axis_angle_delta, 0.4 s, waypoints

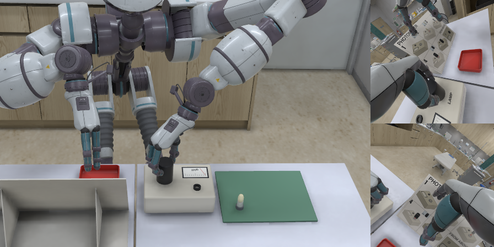R 610 -198 986, 0 0 -100, 100 0 0, 119, tips 21 -14 152, 30 130 154, 6 130 155. L 579 24 870, -1 0 -100, -54 84 0, 45, tips 20 -24 153, 30 -88 155, 5 -89 155. Camera 1825 -279 1935, -78 23 -58, 25 97 5

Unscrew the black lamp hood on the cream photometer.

right position: 0.0 0.1 0.0
left position: 0.1 0.0 -0.1; rotation: 0.00 0.00 1.00 20.9; gripper: 3.0; thumb: 0.3 -1.8 -0.3; index: 0.0 1.2 -0.3; middle: 0.0 0.6 -0.2
